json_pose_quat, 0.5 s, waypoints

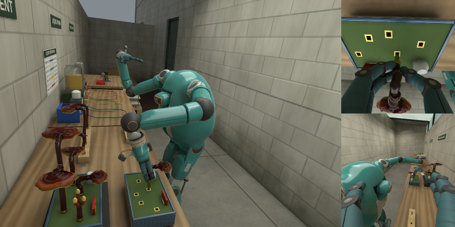R 302 -248 489, -18 98 -7, 98 18 2, 126, tips 0 -75 146, 12 74 147, -12 74 147. L 400 556 125, -32 5 -94, -11 -99 -2, 6, tips 0 11 145, 12 -13 146, -12 -11 146. Base. Camera 634 1211 616, -40 -86 -31, -92 39 10
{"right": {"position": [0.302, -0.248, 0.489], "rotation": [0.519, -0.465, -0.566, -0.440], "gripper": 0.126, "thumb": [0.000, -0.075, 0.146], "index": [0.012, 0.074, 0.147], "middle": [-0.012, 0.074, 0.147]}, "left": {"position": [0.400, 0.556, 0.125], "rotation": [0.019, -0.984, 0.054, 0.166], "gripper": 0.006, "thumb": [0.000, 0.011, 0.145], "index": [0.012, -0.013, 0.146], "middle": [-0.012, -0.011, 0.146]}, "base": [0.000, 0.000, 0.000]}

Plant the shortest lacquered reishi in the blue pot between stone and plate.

{"right": {"rotation": [0.520, -0.465, -0.565, -0.442]}, "left": {"position": [0.401, 0.556, 0.114], "rotation": [0.019, -0.985, 0.054, 0.166], "gripper": 0.000, "thumb": [0.000, 0.001, 0.141], "index": [0.012, -0.002, 0.143], "middle": [-0.012, -0.003, 0.143]}}
